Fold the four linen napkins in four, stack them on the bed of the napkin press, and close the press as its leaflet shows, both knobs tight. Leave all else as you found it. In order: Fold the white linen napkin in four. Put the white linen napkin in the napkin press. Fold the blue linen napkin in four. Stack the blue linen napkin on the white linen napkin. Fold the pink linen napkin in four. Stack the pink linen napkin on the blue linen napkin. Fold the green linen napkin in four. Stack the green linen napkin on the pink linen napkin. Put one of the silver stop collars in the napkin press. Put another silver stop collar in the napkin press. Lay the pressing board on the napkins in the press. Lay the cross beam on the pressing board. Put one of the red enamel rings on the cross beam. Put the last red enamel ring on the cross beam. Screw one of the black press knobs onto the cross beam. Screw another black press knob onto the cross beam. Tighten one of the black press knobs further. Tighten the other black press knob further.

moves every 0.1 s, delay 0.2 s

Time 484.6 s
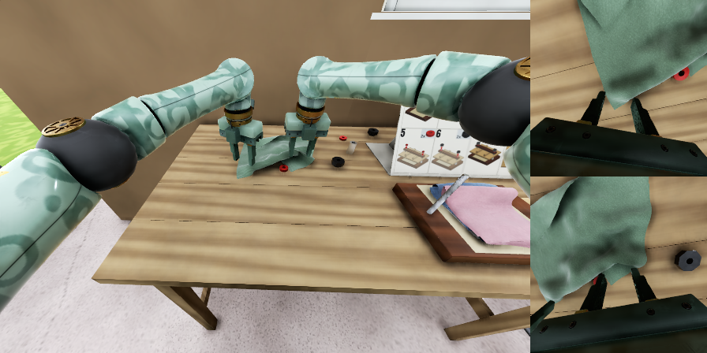C541 R524578367498599511600502505044e567517302 L482580360500600502587500452043e444532298 E497541

R500512502496500499500e491520505 L501510501
R500510502497500499500e490515504 L501508500
R500507501498500499500 L500507499
R500503500 L500503499
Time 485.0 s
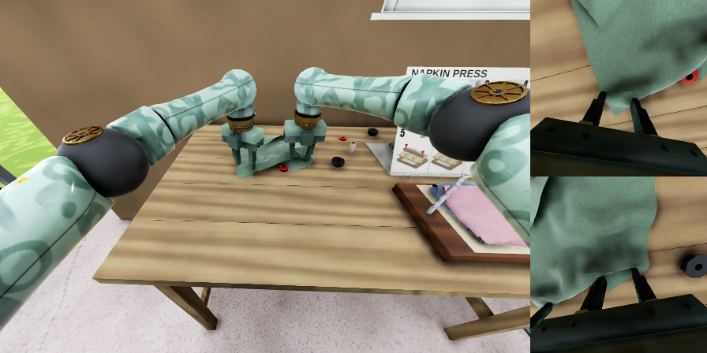C541 R524585368499600505600501505044e562525304 L482585361500600500587500451043e445535298 E497541

hold
hold
hold
hold
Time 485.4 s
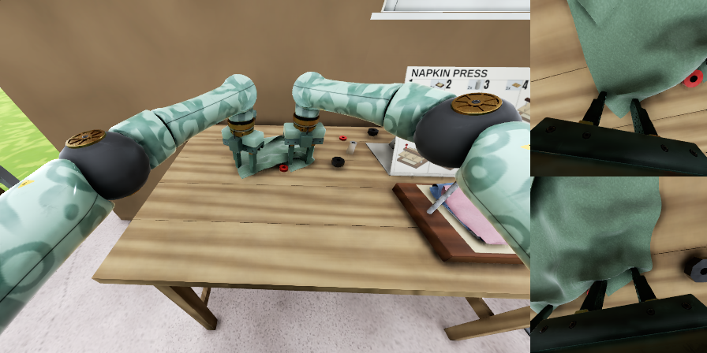C541 R524586368500600504600500505044e561525304 L483586360500600500587500451043e445535298 E497541

hold
R500500499 L500500500
R500501500 L500501500
R500502500 L500502499
R500502499 L500502499
